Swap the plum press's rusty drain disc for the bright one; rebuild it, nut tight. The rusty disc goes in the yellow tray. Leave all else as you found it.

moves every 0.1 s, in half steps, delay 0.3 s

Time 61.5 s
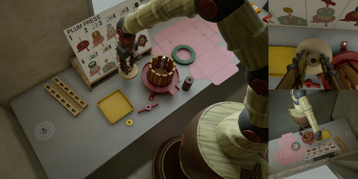C561 R496724405501600500574500568032e553578357

R502564498500508502500
R502544498502504502515
R502528498502502502500
R504520498
R504510500500500500500
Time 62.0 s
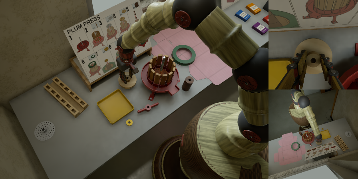C561 R495747405500600500580500560032e543593365

hold
hold
hold
R500484498
R500468498
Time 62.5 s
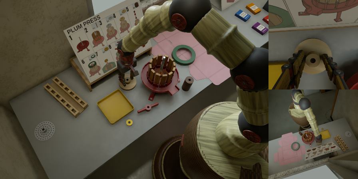C561 R495751405500600500581500559048e542597366

R500440498
R504420498500498500481
R506400497498494498500
R510392497496486496500
R510388499493478495500
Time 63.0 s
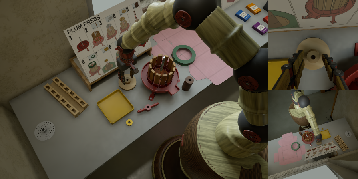C561 R495743405500600501581500559048e544592364

R516388498493474491500
R520390500493472491500
R524390499491470491500
R536394500491470491500
R550400500493470491500
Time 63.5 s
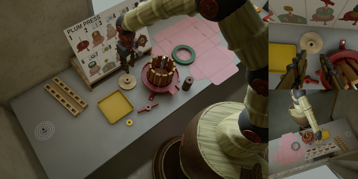C561 R498716405504600497570499572029e553578357

R570418500495468489500
R587436500495466489500
R601462503495468489500
R609482504495470489500
R605496502495472489500
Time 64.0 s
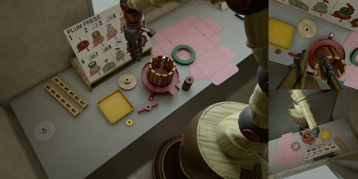C561 R511692406513599494547499588029e564566350

R593498501497476488500
R569498502499482490500
R544498501499488494500
R522498499
R510498499500498498500
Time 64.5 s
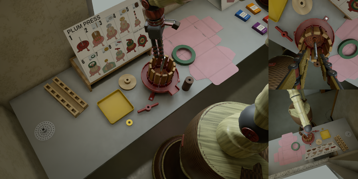C561 R537689407523597495524500597029e576560346

hold
hold
R502508496
R502520496500498498500
R502542496
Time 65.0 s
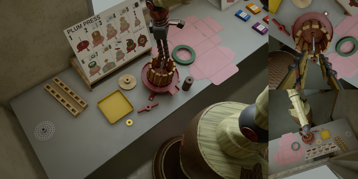C561 R540689407524597495521500598029e577560346

R500558498
R502568498
R502570498
R504570498
R504568496
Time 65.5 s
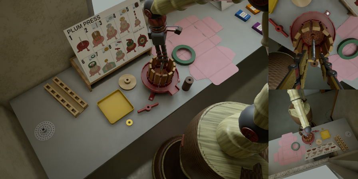C561 R539702407526596495520500598029e572565352

R502568498
R502568498
R502570498
R502566496
R502554496
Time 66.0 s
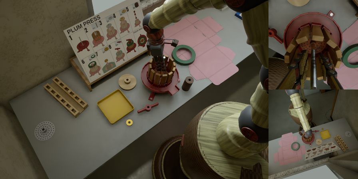C561 R540719407526596495520500598029e567572358

R502540498502500502482
R502530498
R502522498
R502510498
hold
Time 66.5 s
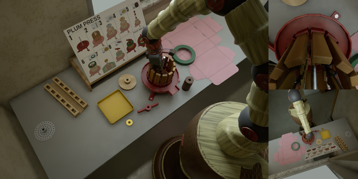C561 R539735407525597495520500598029e560582366

hold
hold
hold
R502494498
R502486498
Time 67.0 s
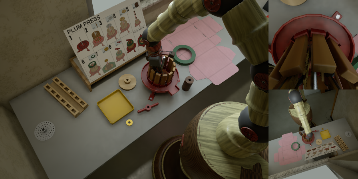C561 R540737407525597495520500598020e560583366

R502472498
R502456498
R500440498
R500424498
R502416498
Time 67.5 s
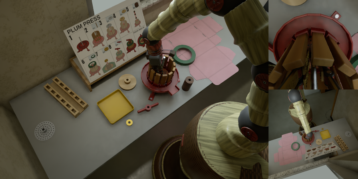C561 R540732407525597495520499598020e562580364

R502410498
R500410498
R500410498
R500412498
R500412498
